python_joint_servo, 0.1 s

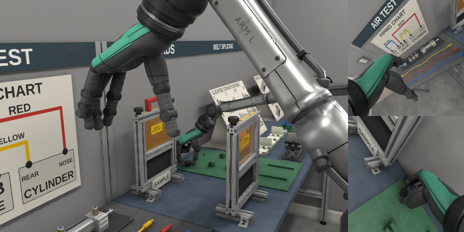R joints 85 28 -101 38 114 -40 -27, 699 -245 19, -1 1 -100, 89 46 -1, 23, tips 15 25 124, 24 63 125, 6 63 125, -10 41 66, -22 39 59. L joints 11 78 40 109 83 -102 12, 380 460 359, 0 0 -100, -100 0 0, 96, tips 15 12 123, 21 -106 124, 4 -106 125, -13 -107 122, -28 -104 102. Torso joints 295. Base. Camera 105 806 465, 51 -83 -21, -85 -52 -2
right.servo_j([1.481, 0.492, -1.755, 0.666, 1.986, -0.704, -0.466])
right.gripper.move(0.023)
right.move_thumb(0.015, 0.025, 0.124)
right.move_index(0.024, 0.063, 0.125)
right.move_middle(0.006, 0.063, 0.125)
right.move_ring(-0.010, 0.041, 0.066)
right.move_little(-0.022, 0.039, 0.059)
left.servo_j([0.199, 1.356, 0.693, 1.910, 1.447, -1.785, 0.202])
left.gripper.move(0.096)
left.move_thumb(0.015, 0.012, 0.123)
left.move_index(0.021, -0.106, 0.124)
left.move_middle(0.004, -0.106, 0.125)
left.move_ring(-0.013, -0.107, 0.122)
left.move_little(-0.028, -0.104, 0.102)
torso.move(0.295)
base.move(0.000, 0.000, 0.000)

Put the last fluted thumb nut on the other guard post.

right.gripper.move(0.005)
right.move_thumb(0.016, 0.037, 0.121)
right.move_index(0.023, 0.061, 0.124)
right.move_middle(0.006, 0.058, 0.123)
right.move_ring(-0.010, 0.041, 0.063)
right.move_little(-0.021, 0.039, 0.056)
